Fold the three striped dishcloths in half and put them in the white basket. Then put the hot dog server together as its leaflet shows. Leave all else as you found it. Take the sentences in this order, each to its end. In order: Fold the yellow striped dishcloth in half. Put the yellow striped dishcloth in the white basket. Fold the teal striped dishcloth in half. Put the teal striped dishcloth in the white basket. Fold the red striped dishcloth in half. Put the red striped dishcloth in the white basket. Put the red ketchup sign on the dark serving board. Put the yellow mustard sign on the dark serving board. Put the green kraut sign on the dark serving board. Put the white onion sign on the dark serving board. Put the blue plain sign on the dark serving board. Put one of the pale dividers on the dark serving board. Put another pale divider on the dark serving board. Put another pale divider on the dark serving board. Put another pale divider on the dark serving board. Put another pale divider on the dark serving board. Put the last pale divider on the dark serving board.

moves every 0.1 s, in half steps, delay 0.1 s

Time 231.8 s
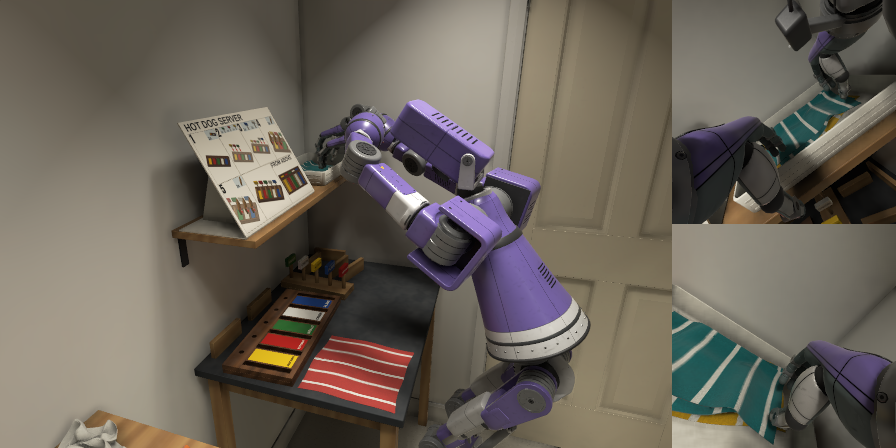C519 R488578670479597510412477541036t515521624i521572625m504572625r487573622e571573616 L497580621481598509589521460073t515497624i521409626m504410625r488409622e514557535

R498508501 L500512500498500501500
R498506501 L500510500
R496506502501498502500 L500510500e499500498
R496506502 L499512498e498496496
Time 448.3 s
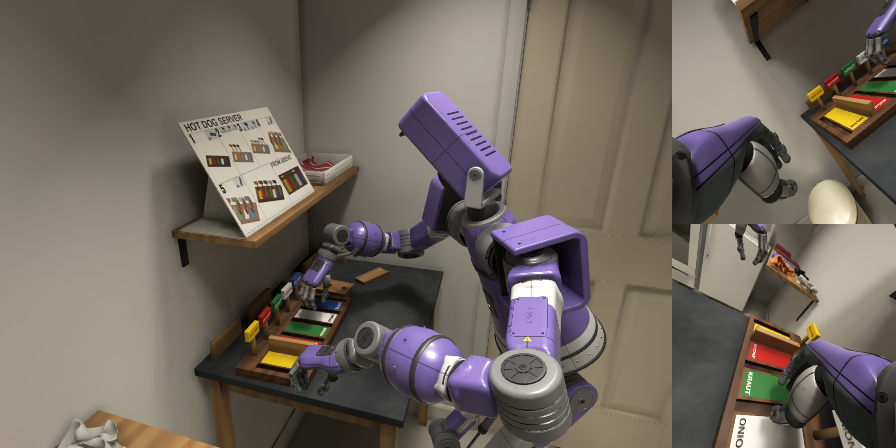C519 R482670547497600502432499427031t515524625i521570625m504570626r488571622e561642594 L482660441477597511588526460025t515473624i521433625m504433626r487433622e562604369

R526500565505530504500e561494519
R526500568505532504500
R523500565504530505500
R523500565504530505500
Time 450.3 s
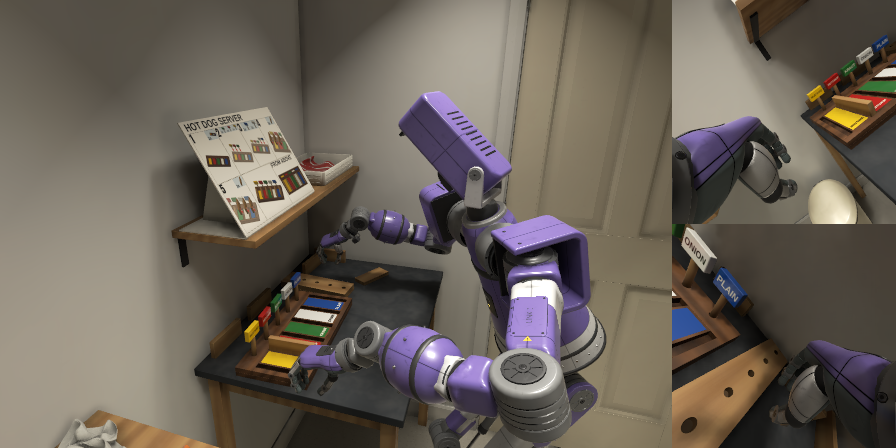C519 R489670628498597524402493521031t515524625i521570625m504570626r488571622e586639599 L482660441477597511588526460025t515473624i521433625m504433626r487433622e562604369

R471500571506518501500
R467502569506518501500
R464502566503516500500
R458504568501514502500e437484502
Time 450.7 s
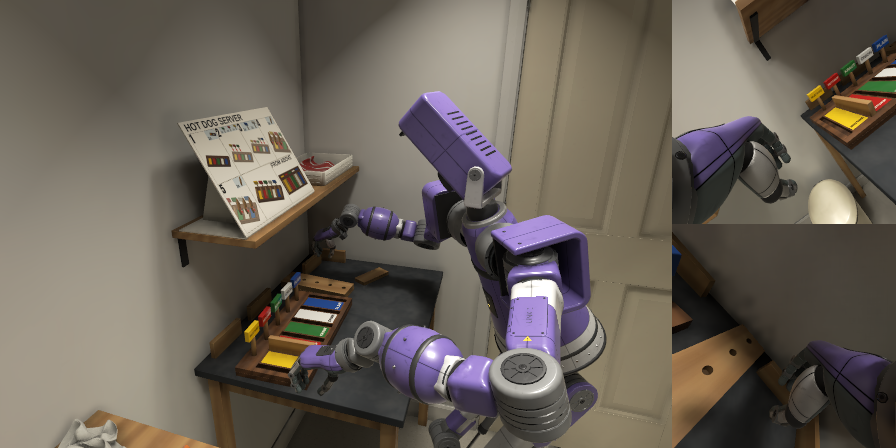C519 R483670643502596527406493534031t515524625i521570625m504570626r488571622e575635602 L482660441477597511588526460025t515473624i521433625m504433626r487433622e562604369

R453508567501512502500
R449514565501512502500
R463518545501508502500
R478522521
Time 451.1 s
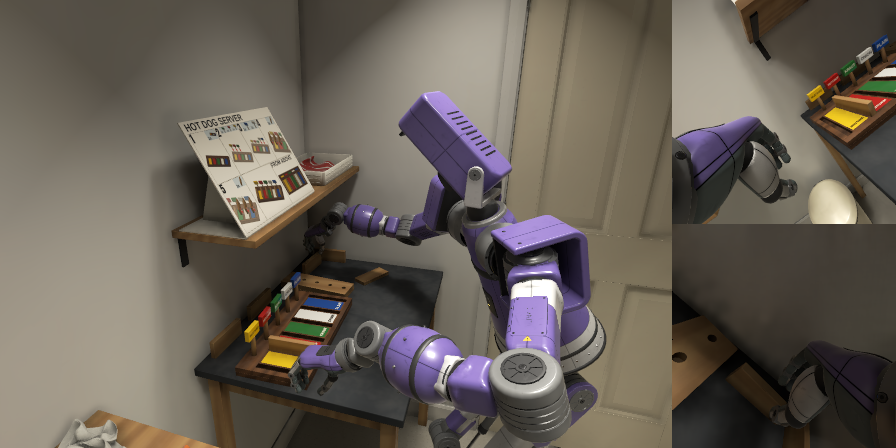C519 R474673656504596526409492541031t515524625i521570625m504570626r488571622e563632601 L482660441477597511588526460025t515473624i521433625m504433626r487433622e562604369

R490526507
R497524500
R499516498
hold
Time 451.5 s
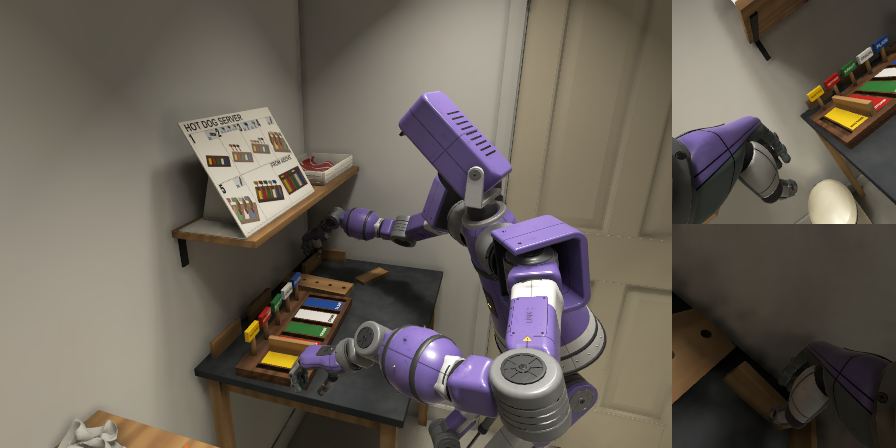C519 R472678657503596527409492541031t515524625i521570625m504570626r488571622e558632599 L482660441477597511588526460025t515473624i521433625m504433626r487433622e562604369

R500500500
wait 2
R500504500
R500510500
R500514500
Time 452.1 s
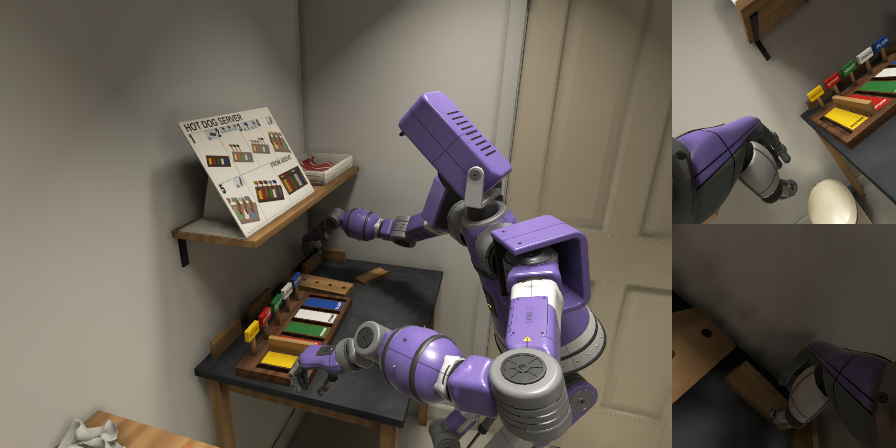C519 R472678657503596527409492541031t515524625i521570625m504570626r488571622e558633599 L482660441477597511588526460025t515473624i521433625m504433626r487433622e562604369

R500518500
R498520501502502499500
R498520501
R500518500500500500500
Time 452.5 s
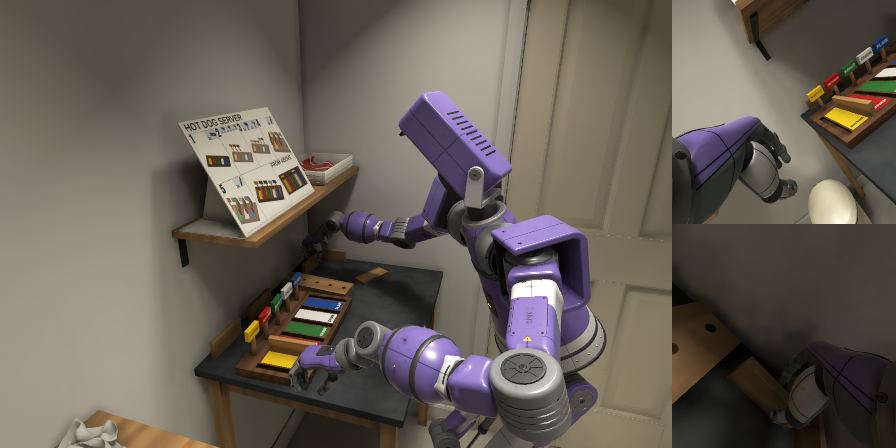C519 R472682657504596527410492542031t515524625i521570625m504570626r488571622e556634598 L482660441477597511588526460025t515473624i521433625m504433626r487433622e562604369

R500516500
R500512500
R499508498
hold
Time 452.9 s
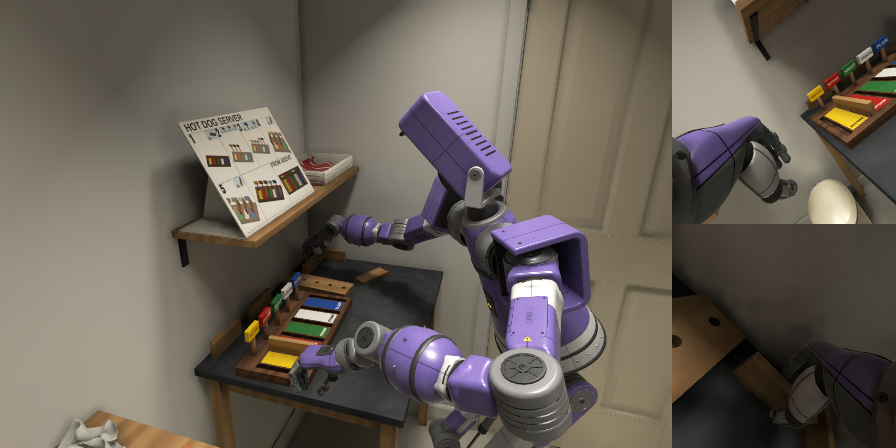C519 R472685657504596527410492542031t515524625i521570625m504570626r488571622e556634597 L482660441477597511588526460025t515473624i521433625m504433626r487433622e562604369

hold
hold
Rt500506500i500495500m500494500r500495500
hold
Rt500506500i500495500m500494500r500495500
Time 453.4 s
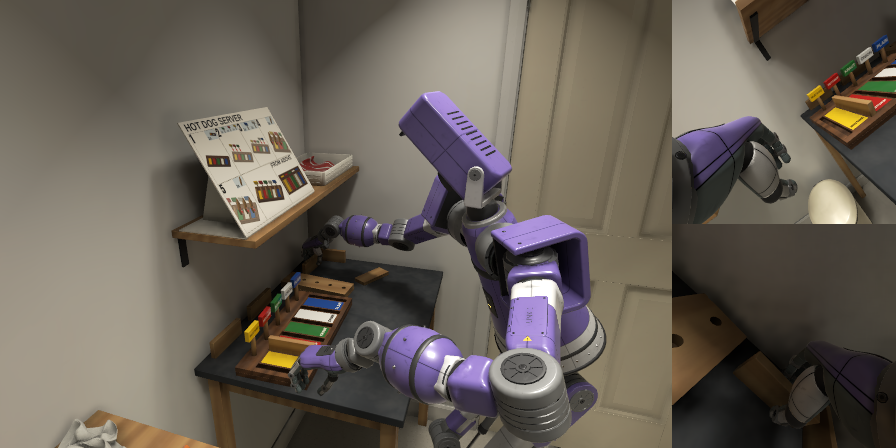C519 R472686657504596527410492542026t515527625i521567625m504567626r488568622e556634597 L482660441477597511588526460025t515473624i521433625m504433626r487433622e562604369

Rt500505500i500495500m500494500r500495500
Rt500505500i500495500m500494500r500495500
Rt500505500i500495500m500494500r500495500
Rt500501499i500495500m500499499r500495500
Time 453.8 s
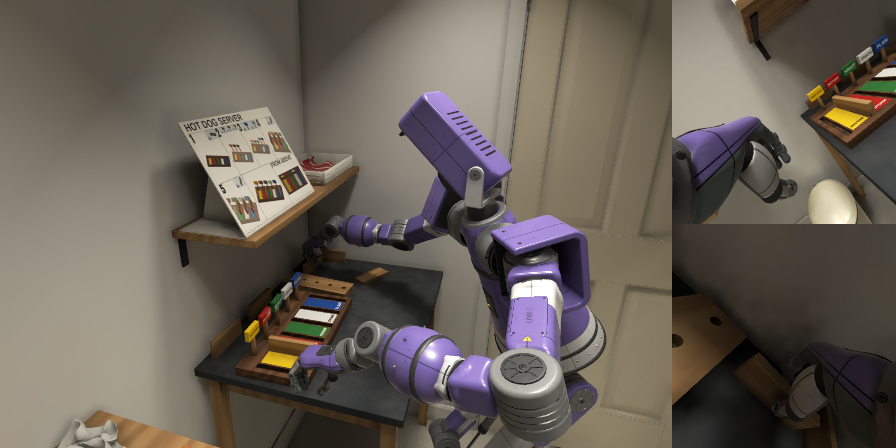C519 R472686657504596527410492542014t515532625i521561626m504560626r488562622e556634597 L482660441477597511588526460025t515473624i521433625m504433626r487433622e562604369

Rt500504498i500498499m500497498r500493500
Rt500512496i500496498m500496498
Rt501519494i499493497m500495498r500498499
Rt501520493i499491497r500497499
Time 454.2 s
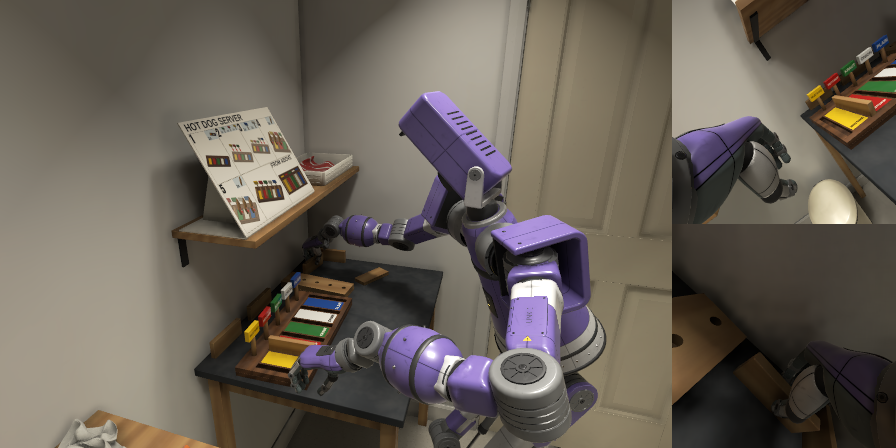C519 R472686657504596527410492542012t516532624i521560625m504559625r487557622e556634597 L482660441477597511588526460025t515473624i521433625m504433626r487433622e562604369

Rt501519494m501495498
hold
Rr501497499
Rr501497499
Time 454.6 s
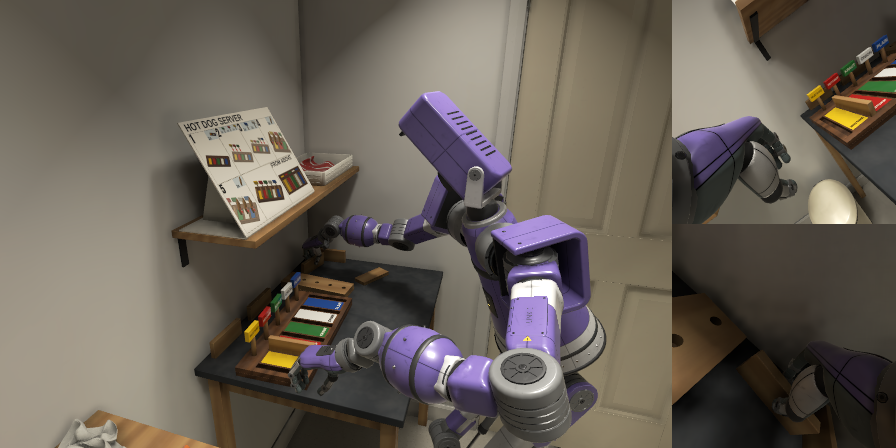C519 R472686657504596527410492542011t516534624i520560625m504559625r487556622e556634597 L482660441477597511588526460025t515473624i521433625m504433626r487433622e562604369

hold
hold
R500484500
R500468500t499517494i500489496
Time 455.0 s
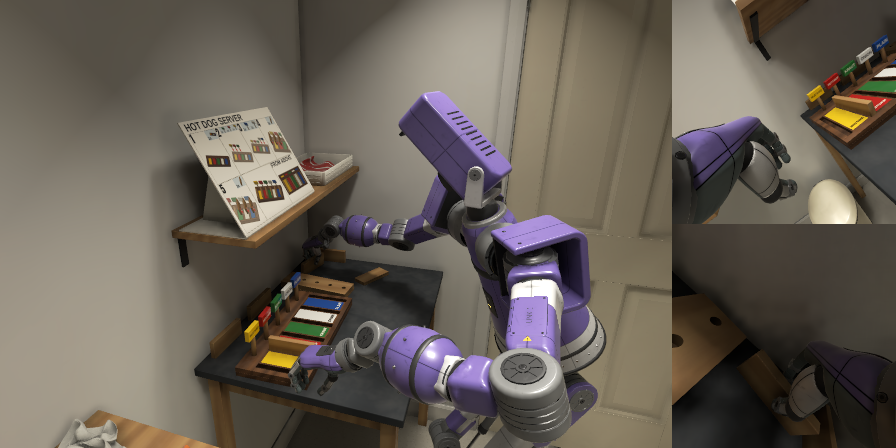C519 R472686657504596527410492542011t517534624i520561625m504559625r488556622e556634597 L482660441477597511588526460025t515473624i521433625m504433626r487433622e562604369

R502458499
R507454492500498500500
R521458472500490500500
R536464451500484500500
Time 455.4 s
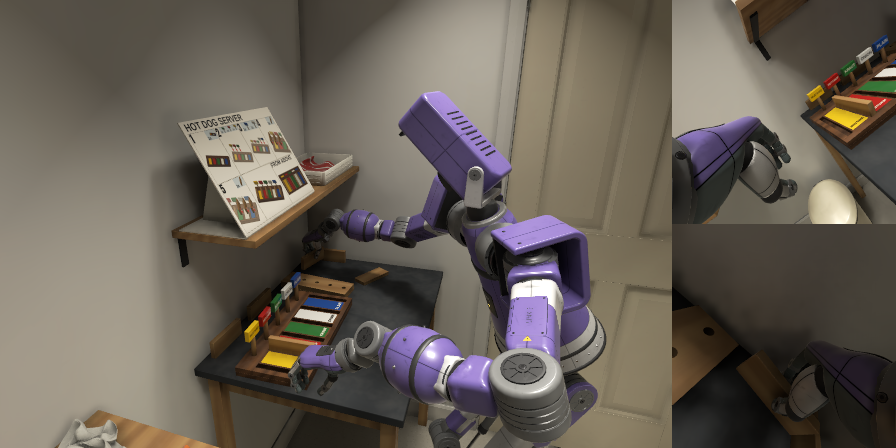C519 R473676656503596527409492541011t517534624i521560625m504558625r488556622e562633600 L482660441477597511588526460025t515473624i521433625m504433626r487433622e562604369

R544472438499482498500
R544482432497480500500
R542490432497480500500
R539492431500482500500t498517494i500490497m500496499r500496498
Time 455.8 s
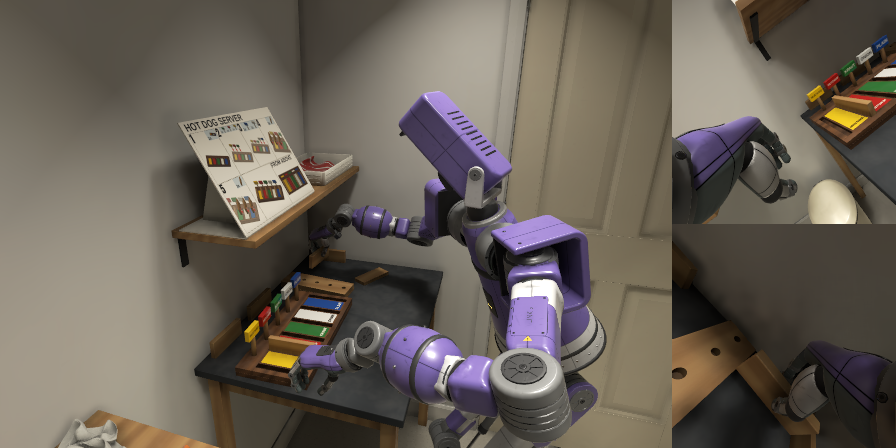C519 R482671642499596527404492527011t517534624i521560625m504558625r488556622e578635602 L482660441477597511588526460025t515473624i521433625m504433626r487433622e562604369

R535494429500484500500
R534498428499484498500
R534498425497484500500
R531498425497484500500
